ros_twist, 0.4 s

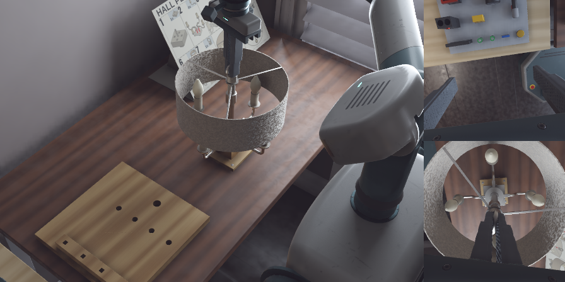R 541 -327 297, 0 0 -100, 97 -23 0, 7. L 388 488 358, 0 0 -100, 0 -100 0, 128. Base. Camera -60 542 1127, 42 -56 -71, -79 -61 0

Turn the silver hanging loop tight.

right_twist: {linear: {x: 0.002, y: 0.001, z: 0.000}, angular: {x: 0.00, y: 0.00, z: -2.15}}
right_gripper: {position: 0.000}
left_twist: {linear: {x: 0.000, y: 0.000, z: 0.000}, angular: {x: 0.00, y: 0.00, z: 0.00}}
left_gripper: {position: 0.128}
cmd_vel: {linear: {x: 0.000, y: 0.000}, angular: {z: 0.000}}
